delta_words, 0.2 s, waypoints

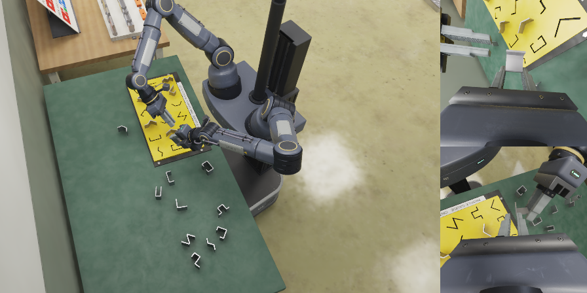R -127 1271 933, 59 74 -32, -7 -35 -93, 13. L -106 1308 871, -61 72 33, 66 69 -30, 33. Base. Camera 1457, 5 84 54, 100 -6 0

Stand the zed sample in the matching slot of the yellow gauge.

R right 4 near 5 tipnear 1 tipright 2 L left 2 up 1 away 1 tipnear 1 cw 1 tipleft 1 close 33 B500500500
